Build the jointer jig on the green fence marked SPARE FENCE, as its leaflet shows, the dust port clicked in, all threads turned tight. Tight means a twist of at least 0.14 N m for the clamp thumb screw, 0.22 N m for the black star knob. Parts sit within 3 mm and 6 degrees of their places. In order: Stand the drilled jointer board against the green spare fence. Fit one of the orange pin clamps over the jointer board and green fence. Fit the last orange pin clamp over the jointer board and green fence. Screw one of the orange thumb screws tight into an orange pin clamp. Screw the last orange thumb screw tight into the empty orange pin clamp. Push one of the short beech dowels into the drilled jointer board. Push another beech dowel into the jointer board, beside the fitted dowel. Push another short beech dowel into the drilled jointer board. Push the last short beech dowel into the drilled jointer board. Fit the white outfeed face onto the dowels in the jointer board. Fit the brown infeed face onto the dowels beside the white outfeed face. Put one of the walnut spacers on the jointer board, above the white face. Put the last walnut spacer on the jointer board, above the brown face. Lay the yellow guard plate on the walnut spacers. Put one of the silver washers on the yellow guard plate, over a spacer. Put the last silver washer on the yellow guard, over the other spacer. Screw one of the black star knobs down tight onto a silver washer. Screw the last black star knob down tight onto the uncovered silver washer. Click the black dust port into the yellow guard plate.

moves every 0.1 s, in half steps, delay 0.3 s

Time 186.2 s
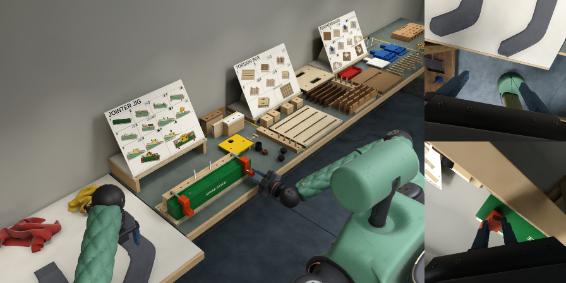C535 R536800619431498573442562447025e690762611 L427747463500600500572500569110e436721340

R503498500422498583500e504528490
R503498500422498583500
R503498500419498583500
R503498500419498583500e503534486
R503498500421498582500
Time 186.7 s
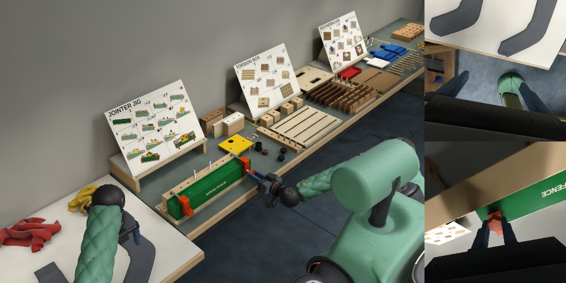C535 R536800619431499572435459436025e693769607 L427747463500600500572500569110e436721340

R501498499421498582500e503534486
R501498499419500583500
R503498500421498582500e503536483
R503498500419498583500
R503498500419498583500e503540480
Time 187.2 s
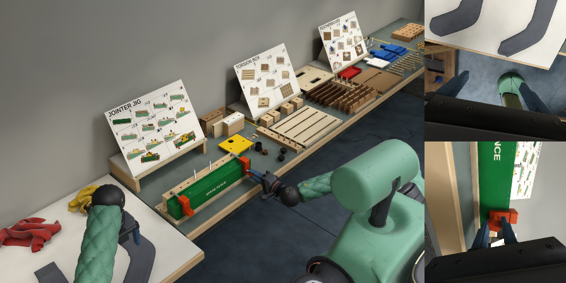C535 R536800619430499572496400494025e696777603 L427747463500600500572500569110e436721340

R503498500418498585500
R503498500419498583500e503546475
R503498500421498582500
R503498500419498583500e500554469
R503498500419498583500
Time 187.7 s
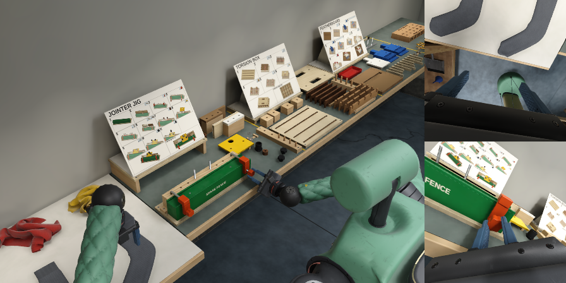C535 R536800620430498571562448559025e699787597 L427747463500600500572500569110e436721340

R503498500421498582500e497564460
R503498500436498566500
R504498499470500533500
hold
hold
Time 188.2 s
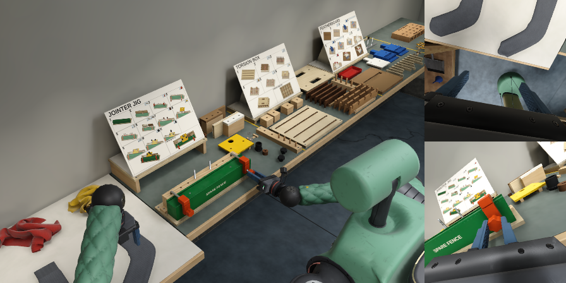C535 R536800620430497572563546563025e700802587 L427748463500600500572500569110e436721340

hold
R503498500500500500514
hold
hold
hold
R501498499518502482500e492484517
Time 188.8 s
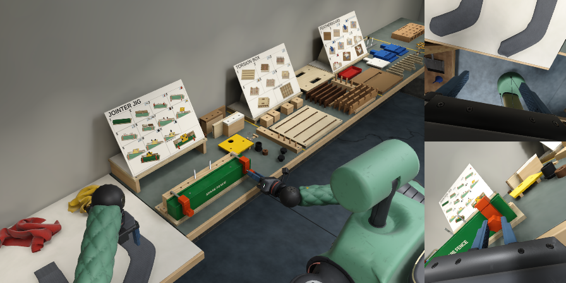C535 R536800620430497572561550562036e700803586 L427747463500600500572500569110e436721340

R501498499550502448500
R503496500572502425500e490444541
R503498500578502419500
R503498500579502418500e486448537
R503498500579502415500
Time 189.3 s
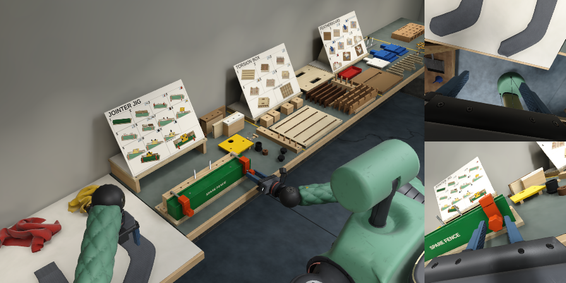C535 R536800619430497572571505570039e700795592 L426748463500600500572500569110e436721340

R503496500578504417500
R501498499578504419500e482464527
R500498500579502418500
R501498501579502415500
R503498500579502415500e484466521
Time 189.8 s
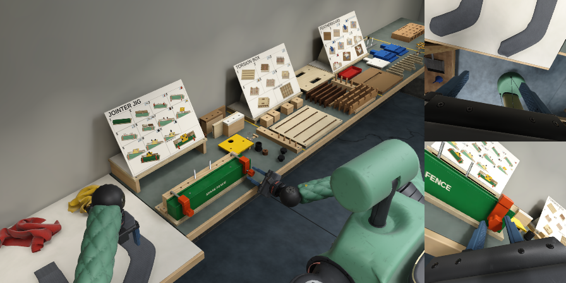C535 R536800619431498572538414534039e697782600 L427747463500600500572500569110e436721340

R503498500578502419500
R501496499579502418500
R501498499579502418500e482474518
R503498500581502417500
R503498500579502418500
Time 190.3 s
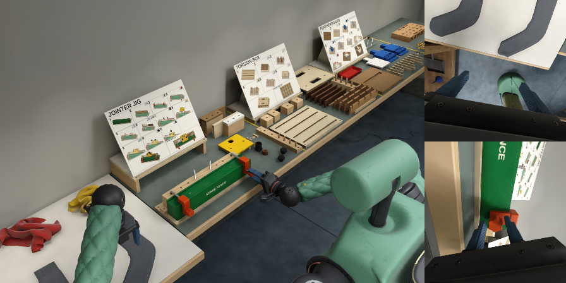C535 R536800620431499572463415463039e695773605 L427747463500600500572500569110e436721340

R503496500579504418500e480472517
R503496500581504417500
R501496499581502417500
R501498499579502415500e480474514
R503498500579502415500
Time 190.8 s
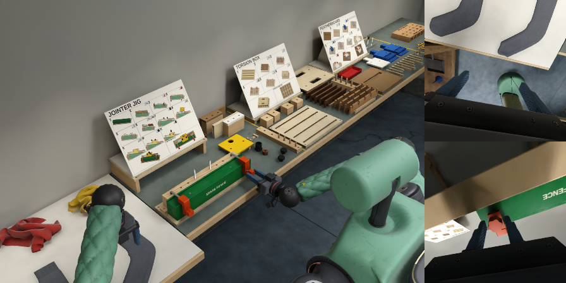C535 R536800620431498573427496431039e692767608 L427747463500600500572500570110e436721340

R503498500579502418500
R503498500581502417500e476476513
R501496499579502418500
R500496500562502435500
R501498499530502467500
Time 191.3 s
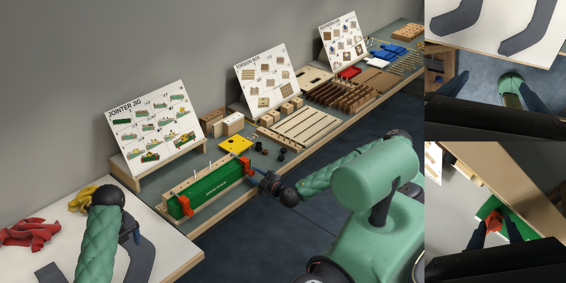C535 R536800620431497573469592474039e688758612 L427748463500600500572500569110e436721340

R501498499507500493472
R503498500500500500500
hold
hold
hold
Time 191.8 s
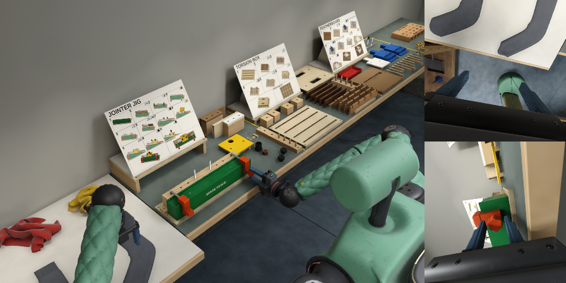C535 R536800620431497572499600502031e686755613 L427747463500600500572500569110e436721340

hold
R501498499483500520500e494504503
R501498499450498552500
R503498500426498576500
R503498500421498585500e508530492
R503498500421498585500
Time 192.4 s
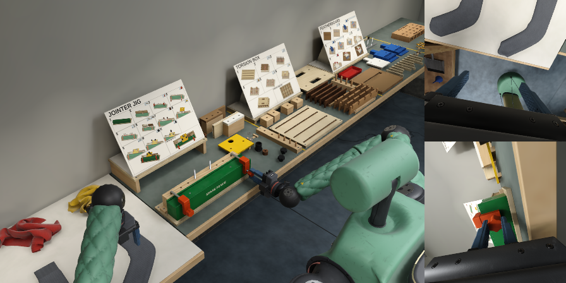C535 R536800620431498573481597485025e687756613 L427748463500600500572500569110e436721340

R503498500422498583500
R503498500424498582500e507530490
R503498500422498583500
R503498500421498585500
R503498500421498582500e506528489
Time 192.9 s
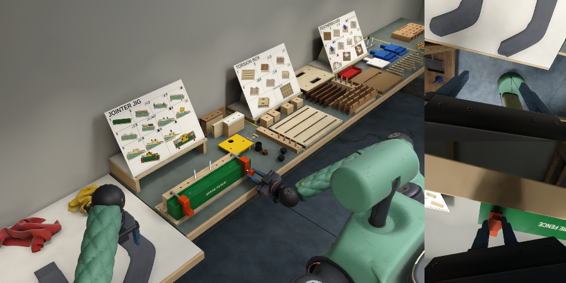C535 R536800620431499572429524433025e691764610 L427747463500600500572500569110e436721340

R503498500421498582500
R503498500421500582500
R503498500421500582500e504532487
R503498500418498585500
R503498500419498583500
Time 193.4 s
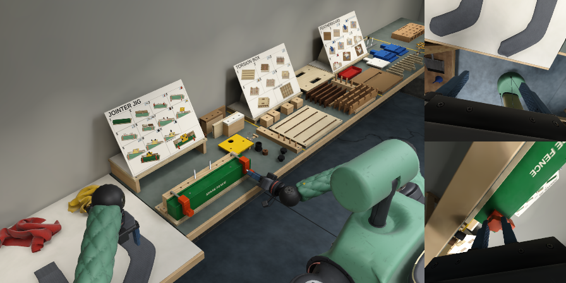C535 R536800620430499572453425453025e694772606 L427748463500600500572500569110e436721340

R503500500421500582500e500536486
R503498500421500582500
R503498500419498583500
R503498500419498583500e506544477
R503498500421498582500
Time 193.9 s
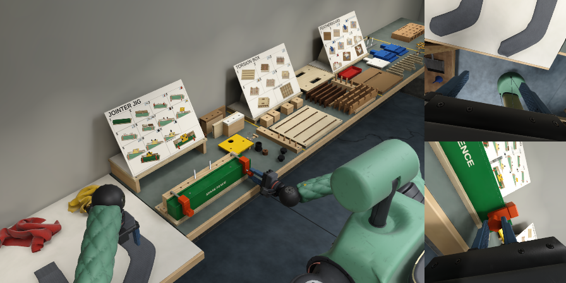C535 R535800620430498572527407524025e696781601 L427748463500600500572500569110e436721340

R503498500421498582500e503546475
R503498500421498582500
R503498500421496582500e501556465
R504500499419498583500
R504498499439498564500e497552466
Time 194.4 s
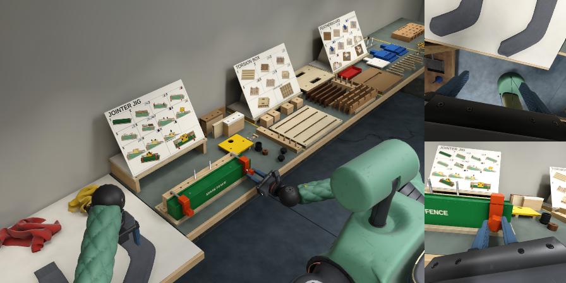C535 R535800620430497572572489569025e699793594 L427747463500600500572500569110e436721340

R504498499469500531500
hold
R501498499500500500500
hold
R503498500
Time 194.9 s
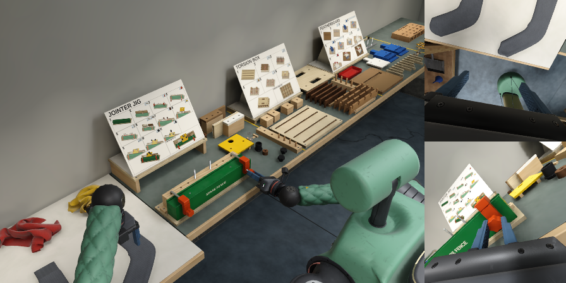C535 R536800620431497572561550561025e700802587 L426747463500600500572500569110e436721340

R503498500500500500514
hold
hold
hold
hold
hold
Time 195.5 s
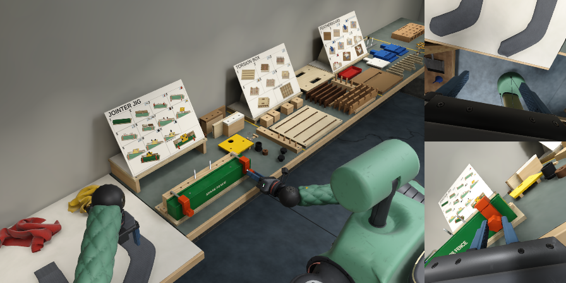C535 R535800620431497572562550561039e700803587 L427747463500600500572500569110e436721340

R503498500518500482500
R503498500550502448500e493460533
R503498500571502427500
R501498499578502419500e490444541
R501498499578502417500
R503496500578502417500
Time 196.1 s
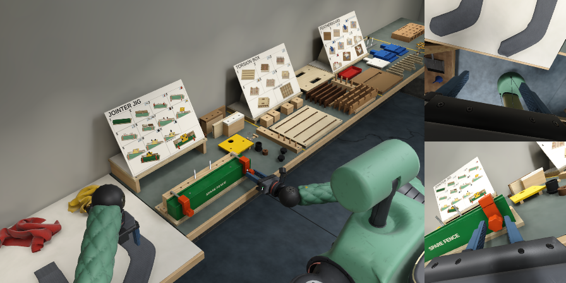C535 R535800620430497572572505570039e699795592 L427747463500600500572500570110e436721340

R503498500581502417500e484456530
R503498500581502417500
R501498499579504418500
R501498499578504419500e483468523
R503498500579502415500
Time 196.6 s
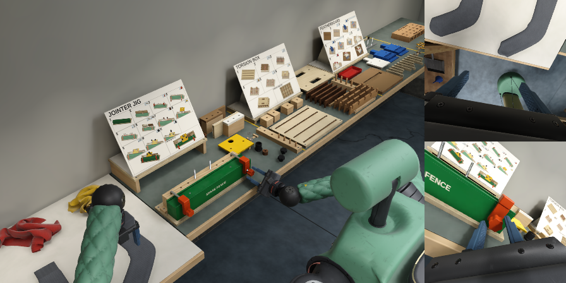C535 R536800620430498571537414534039e697782600 L427747463500600500572500569110e436721340

R501496501579502415500
R501498499578502419500e482474518
R503498500579502418500
R503498500581502417500
R501498499581502417500e480474517
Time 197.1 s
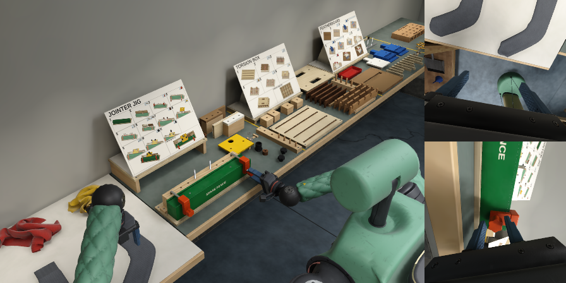C535 R536800620431499572463415463039e694773605 L427748463500600500572500569110e436721340

R503496500579504418500
R503496500579504418500
R501498499579502415500e479472516
R503498500578502417500
R501496501581502417500
